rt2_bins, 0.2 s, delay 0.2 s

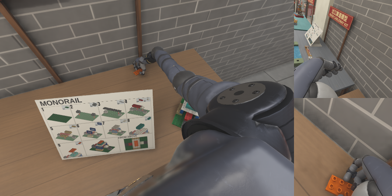R 652 -429 -1, 0 26 -97, 100 2 0, 15, tips 17 25 107, 17 67 108, 6 44 66, -10 40 58, -21 40 53. L 420 369 560, 73 -39 -56, -52 -85 -8, 96, tips 15 12 123, 21 -106 124, 4 -106 125, -13 -107 122, -28 -104 102. Base. Head -40 56. Camera 104 -45 680, 43 -36 -83, -64 -77 0

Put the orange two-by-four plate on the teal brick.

0 127 128 143 128 128 128 254 128 128 128 128 128 128 128 129 127 127 128 128 128 129 127 128 128 128 128 128 128 0 128 128 128 128 128 128 128 128 128 128 128 128 128 128 128 128 128 128 128 128
